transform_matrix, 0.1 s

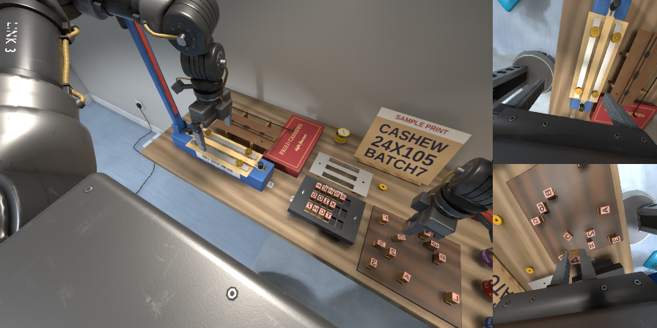R 491 -230 108, 0 -1 -100, -99 17 0, 19. L 431 330 209, 0 0 -100, 100 -2 0, 110. Base. Camera 114 38 621, 52 31 -80, 51 -86 0
right matrix: -0.167 -0.986 -0.002 0.491 -0.986 0.167 -0.006 -0.230 0.006 0.001 -1.000 0.108; gripper: 0.019
left matrix: 0.022 1.000 -0.001 0.431 1.000 -0.022 0.001 0.330 0.001 -0.001 -1.000 0.209; gripper: 0.110
base: 0.000 0.000 0.000

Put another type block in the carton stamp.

right matrix: -0.116 -0.993 -0.002 0.485 -0.993 0.116 -0.006 -0.175 0.006 0.001 -1.000 0.107; gripper: 0.000
left matrix: 0.022 1.000 -0.001 0.431 1.000 -0.022 0.000 0.331 0.000 -0.001 -1.000 0.209
